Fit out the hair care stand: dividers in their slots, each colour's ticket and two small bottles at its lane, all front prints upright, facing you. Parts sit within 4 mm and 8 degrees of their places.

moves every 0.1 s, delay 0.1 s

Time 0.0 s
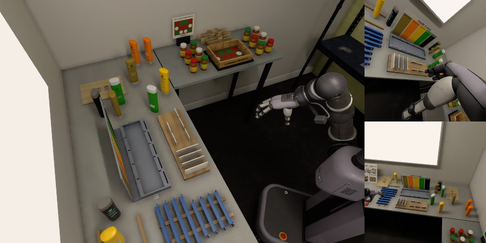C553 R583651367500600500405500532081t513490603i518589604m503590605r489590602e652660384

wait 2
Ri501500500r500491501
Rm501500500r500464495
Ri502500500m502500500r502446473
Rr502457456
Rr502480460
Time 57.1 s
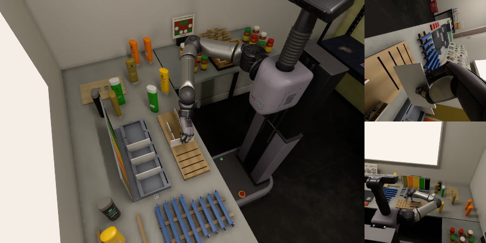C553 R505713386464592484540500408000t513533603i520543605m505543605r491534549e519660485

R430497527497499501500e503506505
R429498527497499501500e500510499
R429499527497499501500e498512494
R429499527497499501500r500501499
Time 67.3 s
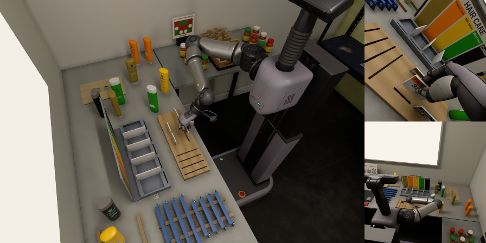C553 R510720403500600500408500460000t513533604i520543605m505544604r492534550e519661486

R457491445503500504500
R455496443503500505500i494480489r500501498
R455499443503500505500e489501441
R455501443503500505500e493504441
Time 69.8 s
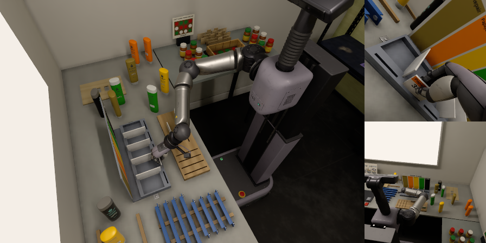C553 R481730367492600504407494463000t513533604i520543605m505544605r491536547e513667447

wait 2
R500500500499500499500
R500501500497500498500i494479489m499486492r500501500
R500502501495500498500
R500503501494500497500
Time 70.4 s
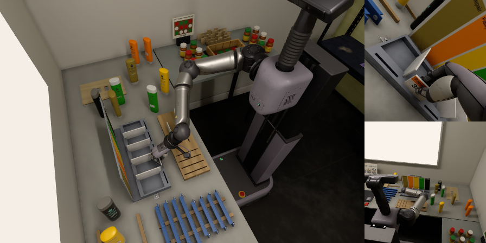C553 R481730367492600503407494463000t513533604i520543605m505544605r491536547e513667448

R500504502494500498500
R500505502495500498500
R500506502495500498500
R500507501496499498500
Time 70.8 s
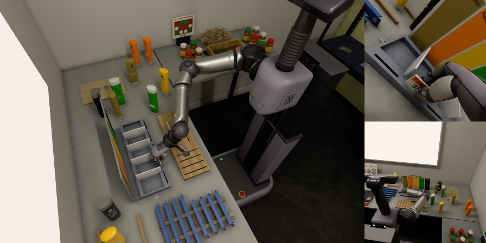C553 R481732368495600497407494463000t513533604i520543606m505544605r491537547e513668450

R500508501
R500508501497500499500
R500506501
hold
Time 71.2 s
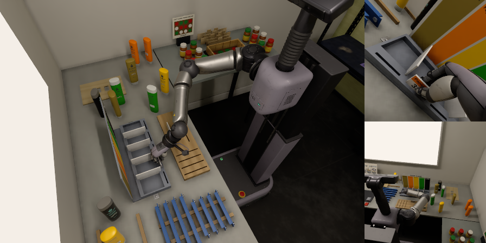C553 R481734368497600494407495463000t513533604i520543606m505544605r491537547e513670452

Ri494478488
hold
hold
R500500499500500500500
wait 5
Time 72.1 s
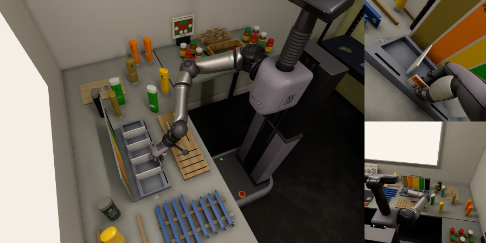C553 R481734368497600492407494464000t513533604i520543606m505544605r491537547e513670452

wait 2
Rt504527486i495482491m499489494
Rt501511496i498493497m500496498
Rt500499500i500501500m501500500
Rt500498500i500502500m501502500
Rt500498500i500503500m500503500
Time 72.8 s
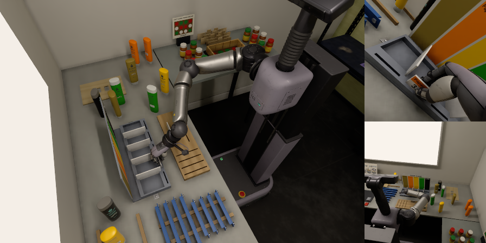C553 R480734368497600492407494464001t512531604i520544606m505545605r491537547e513670452

Rt500497500i500504500m500504500
Rt500494500i500508500m500506500r500498503
Rm500505500r500499504
Rt500498500r500499504
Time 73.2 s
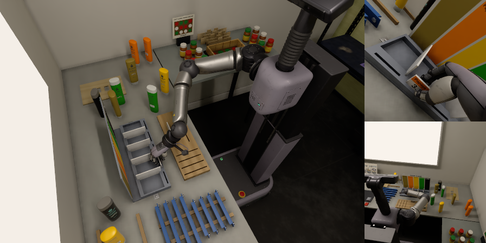C553 R480734368497600492407494464013t512526604i520551606m505551605r492535549e513670452

Rr500499505
R501497500m500501500
R501487500r500499503
R502475502501500500500
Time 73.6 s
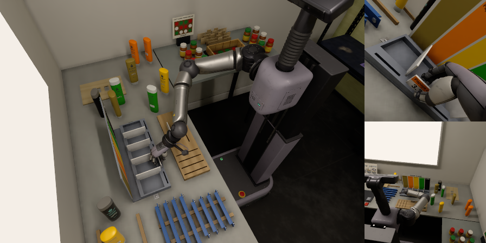C553 R480734368497600492407494464015t512525604i520553606m505552605r492534554e513670452

R506459510r500500501
R513450522502499499500r500500501
R523458541503499498500e501479546
R532476557504498498500
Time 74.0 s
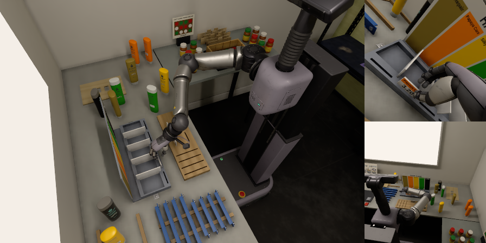C553 R482723371497600493407495463015t512526604i520553606m505553605r492534555e512664456

R538495568505498497500
R539507570505498498500
R532517556504498498500
R522522537503499498500
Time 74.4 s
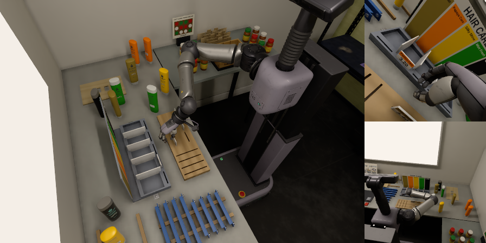C553 R492720391500600497408499461015t512526604i520553606m505553605r492534555e515661474

R513520519
hold
R503506502
hold
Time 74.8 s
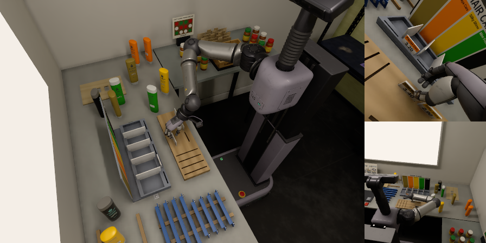C553 R496726398501600499408501461015t512526604i520553606m505553605r492534555e518662482

hold
hold
R500509500501500501500
R500518499
R500524500
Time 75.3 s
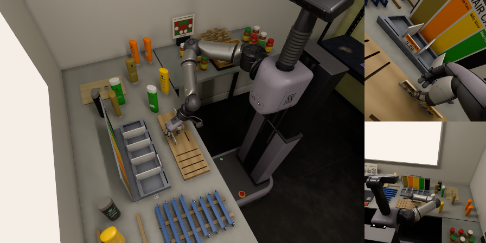C553 R496726398501600499408501461015t512526604i520553606m505553605r492534555e518662482

R500525499500499501500
R501518499
hold
hold
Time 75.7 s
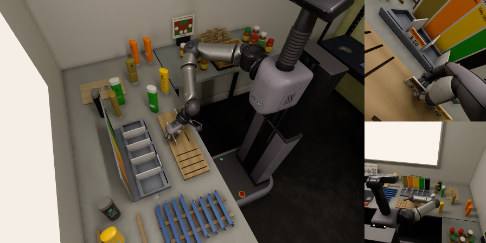C553 R496734398500600500408500460015t512526604i520553606m505553605r492534555e517665480

hold
hold
hold
Rt500505500i500493499m500496500
hold
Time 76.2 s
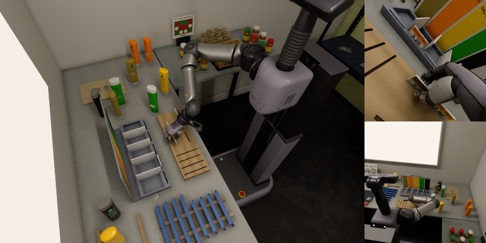C553 R496735398500600500408500460014t512526604i520553606m505552605r492534555e517666480

Rm500496500
Rt500504500i500495500m500496500
Rt500504500m500496500
Rt500504500i500496500m500495500
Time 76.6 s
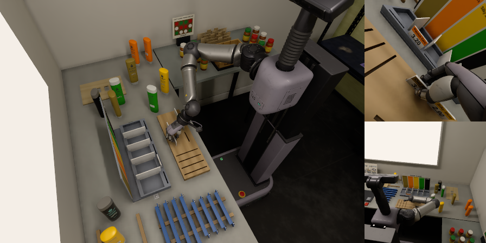C553 R496735398500600500408500460003t512531605i520546605m505547605r492534555e517666480

Rt500499500i500501500m500495500
Rt501514495i498493497m500495497r500500499
Rt503527487i496487494m499490493r500500497
Rt505536478i495482491m498486490
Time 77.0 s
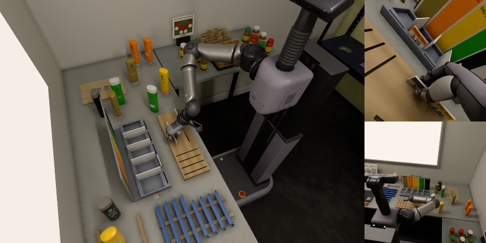C553 R496735398500600500408500460000t512532605i520544605m506544605r492534555e517666480

R500494499t505534479e500500500
R500484499i496481490m498485490r500500498e501498503
R500470498t505533480i495481490r500500498
R501455497r500500498
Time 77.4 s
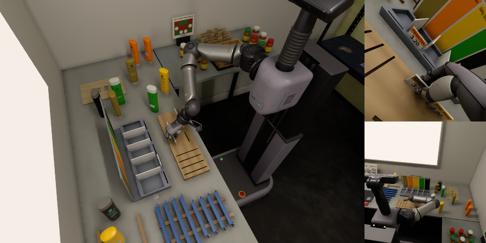C553 R496733398500600500408500460000t513534604i521544605m506544604r492534552e517666480

R500450486501500501500
R497455468502500502500r500500498
R494468449503500503500
R491482436503500504500e484496435
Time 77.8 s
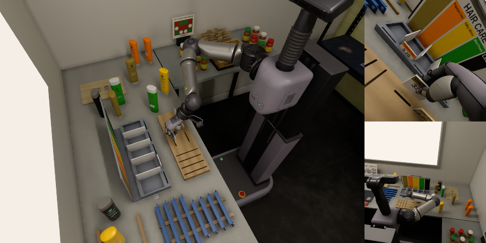C553 R496719394499600501408499460000t512534604i520544605m505545604r492534550e516660479

R490491429503500504500r500501498e487500428
R490496427503500505500e493502426
R491499426503500505500e500505423
R491500426503500505500
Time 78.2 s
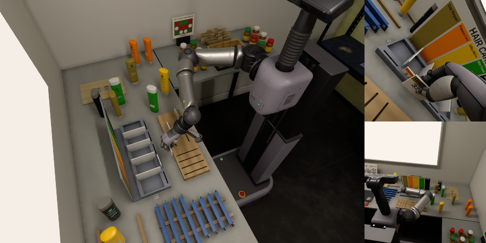C553 R492716373495600504408497460000t512534604i520544605m505545604r492535548e512659458

R493507433502499504500r500501499
R495518446502499504500
R497526463
R498530480
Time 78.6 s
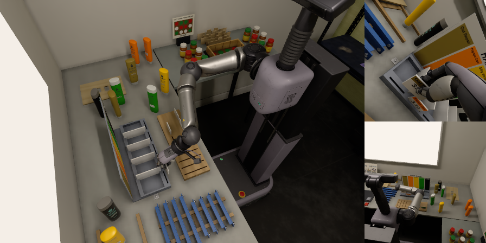C553 R489720352490599507409494459000t512534604i520544605m505545604r492536547e516662433

R499526491e506518488
R500517497e503513496
Re501509499
hold
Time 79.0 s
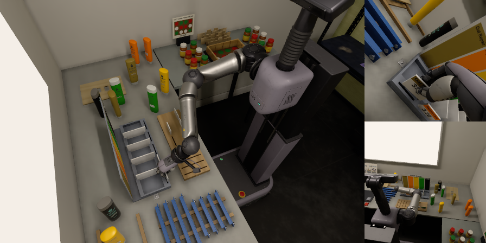C553 R489726349490599507409494459000t512534604i520544605m505545604r492536547e517666430

hold
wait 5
R500499501
hold
hold
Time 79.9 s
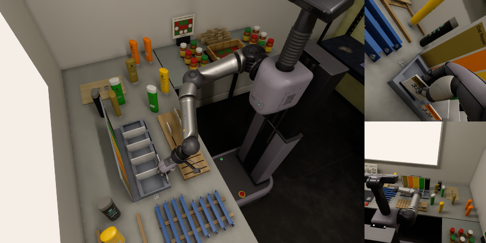C553 R489727349489599507409493459000t512534604i520544605m505545604r492536547e517666430

R501499500
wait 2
R501501499498502499500
R500503499497504499500
R500505500
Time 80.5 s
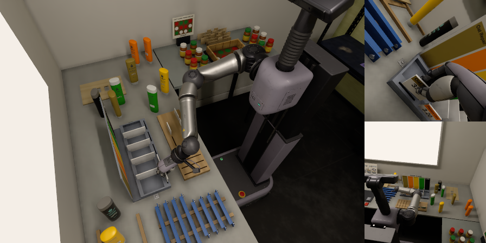C553 R489727350490599507409493460000t512534604i520544605m505545604r492536547e517666430

R500506500
R501507500
R502507499
hold
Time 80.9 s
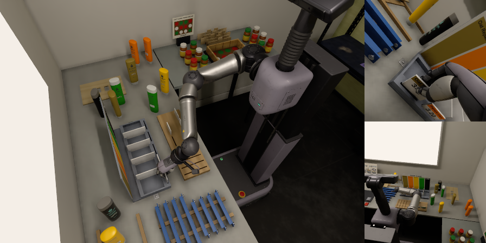C553 R489729349491599505408493463000t512534604i520544605m505545604r492536547e517668430

hold
hold
hold
R501500500499500499500
R500502500497501499500
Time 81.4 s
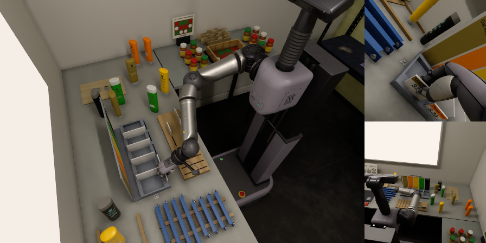C553 R489730349491599505408493463000t512534604i520544605m505545604r492536547e518668430

R500504501494502498500
R500506502493502498500
R500506502493502498500
R500507502494501498500
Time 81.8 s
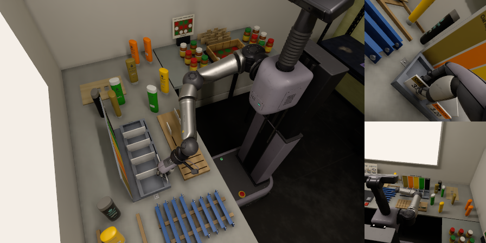C553 R489731349493600500407493464000t512534604i520544605m505545604r492536547e517669431

R500507502
R500508502496500499500
R500507501
R500505501
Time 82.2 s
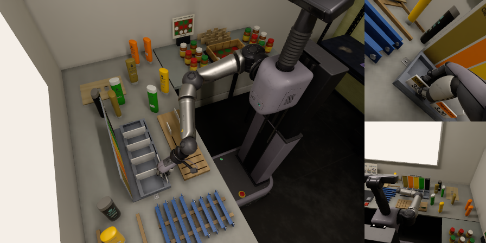C553 R489734350495600494406493465000t512534604i520544605m505545604r492536547e517671434

hold
hold
R500503500
hold
Rt506532481
R500500499500500500500
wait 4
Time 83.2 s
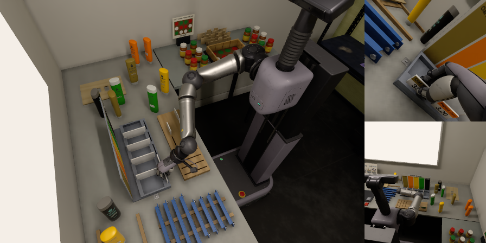C553 R488734350495600493406493465000t512534604i520544605m505545604r492536547e517671434

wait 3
Rt506531482m499485491
Rt503516493i498491496m499493496
Rt500499500i500501500m501500500
Rt500499500i500502500m500502500
Rt500498500i500503500m500503500
R501500500t500497500i500504500m500504500
Rt500495500i500507500m500506500r500499502
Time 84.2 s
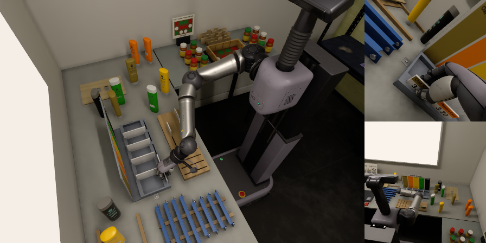C553 R488734350495600493406493465003t512531604i520546605m505547605r492536547e517671434

Rt501495500m500504500r500498505
Rt501497500r500498505
Rr500499505
Rm500501500r500500504
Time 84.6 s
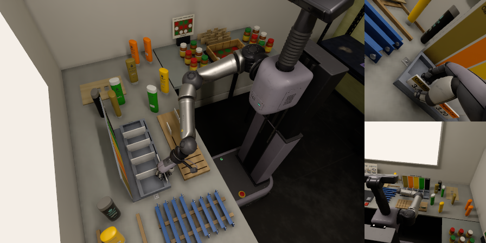C553 R488734350494600493406493465014t512526604i520552605m505552605r492534551e517671434

R501491500r500500503
R501479500r500500502
R502463507500500499500m500500501
R505450518e490475524
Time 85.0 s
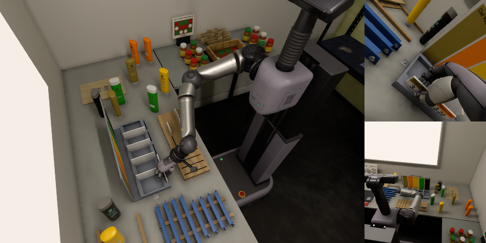C553 R488731350494600493406493465014t513526604i520553605m505553605r492534555e516670434

R510453537501499499500e488476541
R515468557502499499500e489481559
R518485573502498498500e493488572
R521496581502498498500e500493578
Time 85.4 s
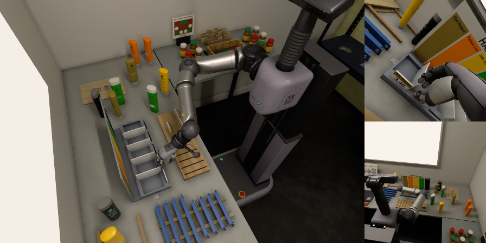C553 R491719361495600494407494465014t513526604i520553605m505552606r492534555e513663445

R522501585503498497500e507494582
R523502586e515494582
R524503586503499497500e523495583
R524503586503498497500
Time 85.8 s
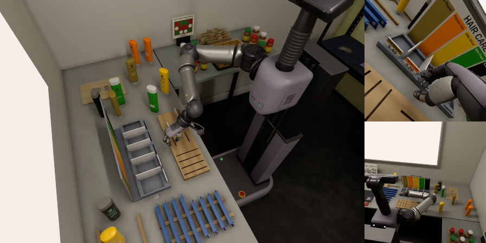C553 R497718387498600496407496463014t513526604i520553605m505552606r492534555e513661469

R523505584
R522508581502498498500
R519514566502499498500
R514520546
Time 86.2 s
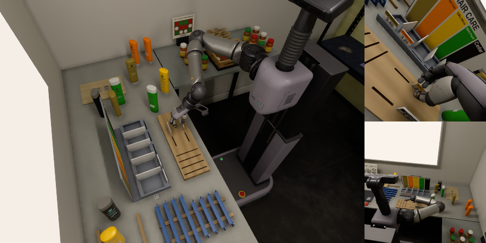C553 R503720413500600498408499461014t513526604i520553605m505552606r492534555e524659494

R509520525
R504514511
hold
hold
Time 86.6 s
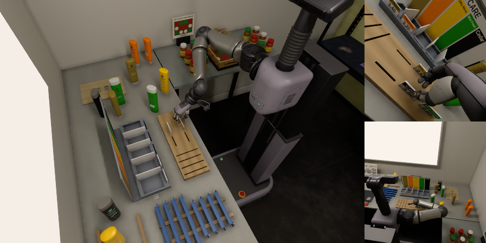C553 R506725422501600499408500461014t513526604i520553605m505552606r492534555e532660504

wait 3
R501500499
R501502499
R501510498
R500518498501501501500
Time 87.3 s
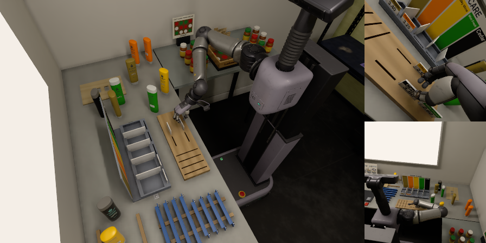C553 R506726422501600499408501461014t513526604i520553605m505552606r492534555e533660504

R500524498
R500524498
R500518499
hold
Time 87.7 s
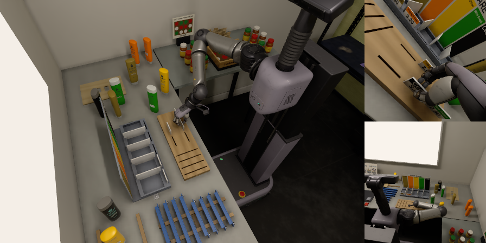C553 R505734422500600500408500461014t513526604i520553605m505552606r492534555e530663502

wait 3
R501499499
hold
Rt500504500i500495500m500494500
hold
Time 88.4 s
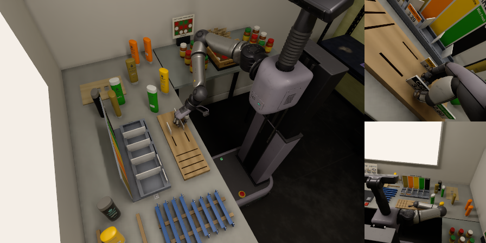C553 R505735422500600500408500462014t513526604i520553605m505552606r492534555e530663502

Rt500504500i500495500m500494499
Rt500504500i500494500m500494499
Rt500504500i500495500m500495500
Rt500502500i499495500m501500500
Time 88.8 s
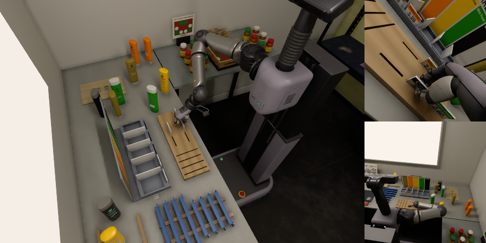C553 R505735422500600500408500462004t513530604i521547606m505546605r492534555e530663502

Rt501513495i498494497m500494496r500500499
Rt503526487i496488494m499488492r500500498
R501498499t505534479i496484490m498484489
R501489499t505532481r500500498
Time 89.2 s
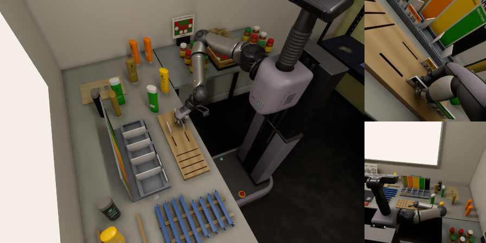C553 R505735422500600500408500462000t512533604i519544605m505544605r492534554e530663502

R500477499i497482490m498483489r500500498
R499462500i497482491r500500498
R495452500r500500498
R480453500501500501500
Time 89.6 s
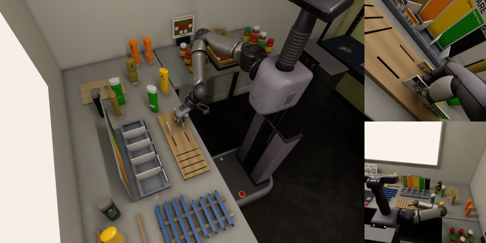C553 R505729422500600500408500461000t513534603i519544605m506544604r492534552e531661503

R462461499502500502500i496483491r500500498e499489499
R445475499503500503500e492495491
R435487498503499504500r500501498
R431495499503499505500
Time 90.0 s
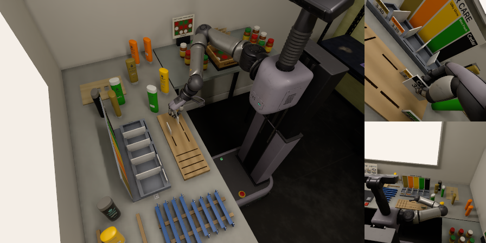C553 R496717422498600502408499462000t513534603i519544605m506544604r492534550e531657503

R429498499503499505500
R430500499503499505500r500501499
R433504499503499505500
R445514499503499504500
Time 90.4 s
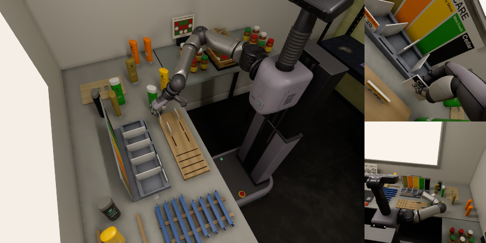C553 R475716422494600505408497460000t513534603i519544605m506544604r492535548e526657497

R460523499
R477529500
R489527500501500502500
R496519500
